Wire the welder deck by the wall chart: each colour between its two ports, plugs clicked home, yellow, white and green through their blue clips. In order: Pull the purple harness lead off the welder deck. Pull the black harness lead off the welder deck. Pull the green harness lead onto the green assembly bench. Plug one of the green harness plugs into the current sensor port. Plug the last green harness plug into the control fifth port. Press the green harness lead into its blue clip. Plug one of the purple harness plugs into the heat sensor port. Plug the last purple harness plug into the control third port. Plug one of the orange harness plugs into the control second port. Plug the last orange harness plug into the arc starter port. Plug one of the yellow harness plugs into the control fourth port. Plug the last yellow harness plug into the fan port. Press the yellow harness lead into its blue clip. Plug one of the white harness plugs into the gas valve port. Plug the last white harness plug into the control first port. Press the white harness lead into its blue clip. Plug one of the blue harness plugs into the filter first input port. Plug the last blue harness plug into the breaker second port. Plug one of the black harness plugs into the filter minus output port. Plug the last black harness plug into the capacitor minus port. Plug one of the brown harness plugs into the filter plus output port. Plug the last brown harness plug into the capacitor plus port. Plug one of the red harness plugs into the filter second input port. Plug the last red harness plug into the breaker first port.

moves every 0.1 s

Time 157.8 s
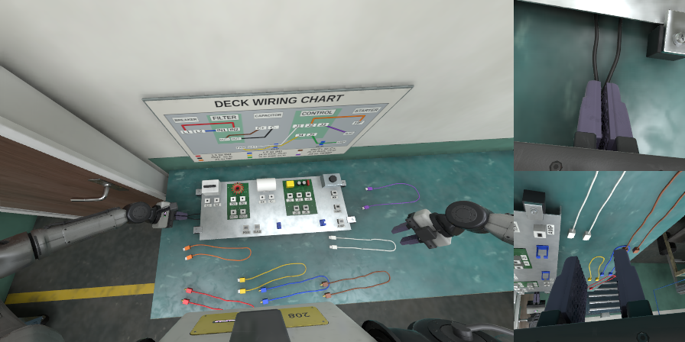C569 R617655248456587477547500412028e650549212 L422689271560580501501500400003e355591232 E496569

hold
hold
hold
hold
hold
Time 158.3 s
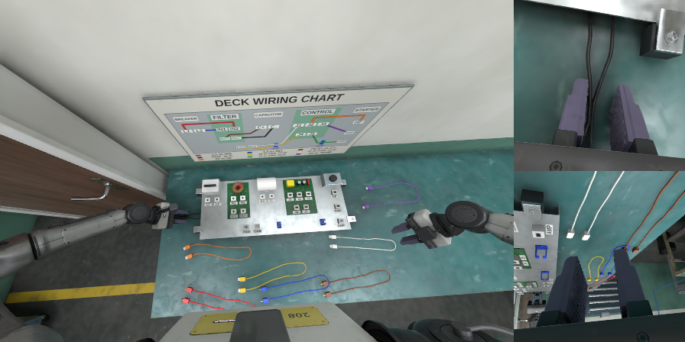C569 R617656249456587476548500412028e651550214 L422690268561580500502499400028e355592230 E496569

L500501507
hold
hold
hold
L501501498500500499500
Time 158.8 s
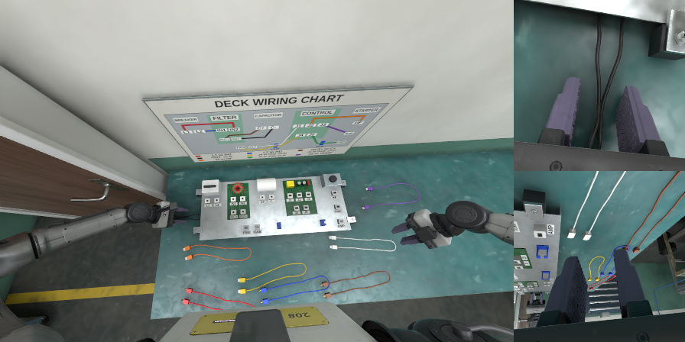C569 R617655248456587477547500412028e650549212 L422689271560580501501500400036e355591232 E496569

L500499497500503494500
L500498495500505490500
L499498497500504492500
hold
hold
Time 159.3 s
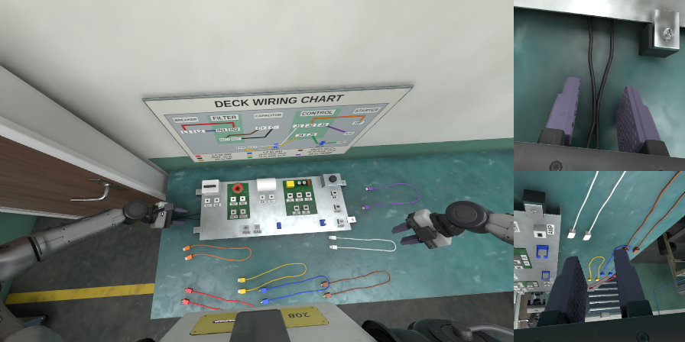C569 R617655248456587477547500412028e650549212 L422688270568573497496500400036e355594229 E496569

hold
L499501500500498498500
L497501502500496496500
L497502502500496497500
L498502501500497499500
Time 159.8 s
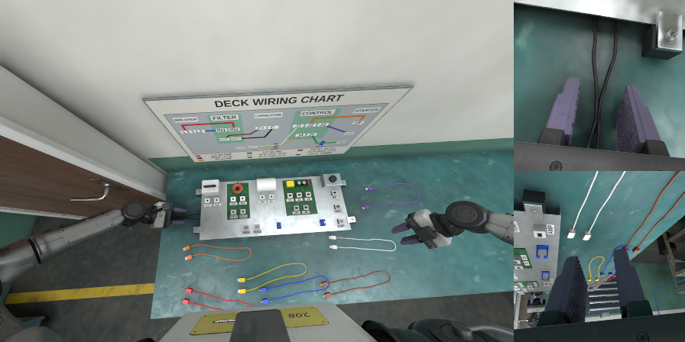C569 R617655248456587477547500412028e650549212 L421688271571570500500500400036e355595228 E496569

hold
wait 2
L499502501500499501464
hold
hold
L499502500500500500500
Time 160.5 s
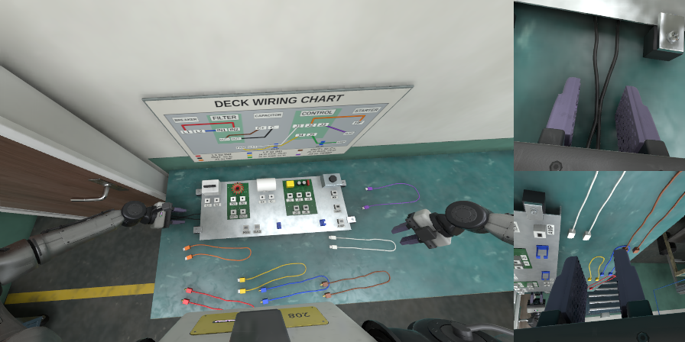C569 R617655248456587477547500412028e650549212 L421688271571570501502500400034e355595227 E496569

hold
hold
L500502500
hold
hold
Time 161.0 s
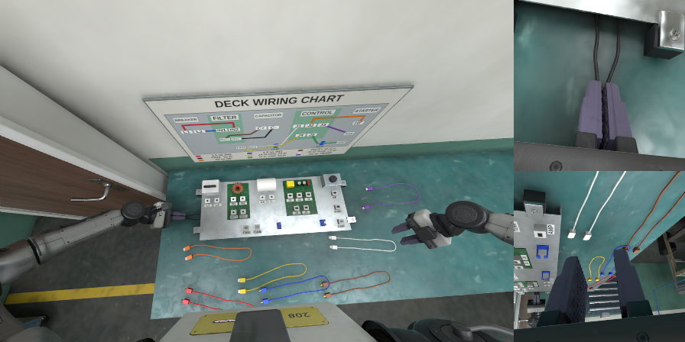C569 R617655248456587477547500412028e650549212 L421688271571570501501500400003e355595227 E496569

hold
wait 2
L499502496500504504500
L498502492500509507500
L498502489500512507500e500492509
L498502488500512506500
